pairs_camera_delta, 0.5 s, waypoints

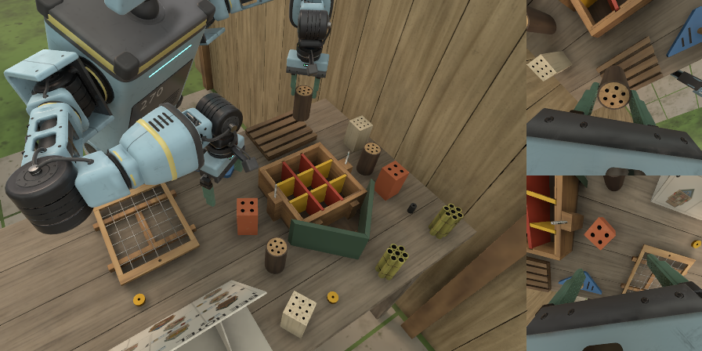R -91 18 824, -3 63 77, -48 67 -56, 110. L 122 -251 1035, -1 63 78, -98 -17 13, 53. Base. Camera 1651, 2 -63 -77

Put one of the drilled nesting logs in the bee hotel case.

R: position x=+0 y=-1 z=+0 | L: position x=-8 y=+3 z=-10 rotation rx=+0.0 ry=+1.4 rz=+2.0 grip=-10 | base forward=+0 left=+0 turn_left=+0.0
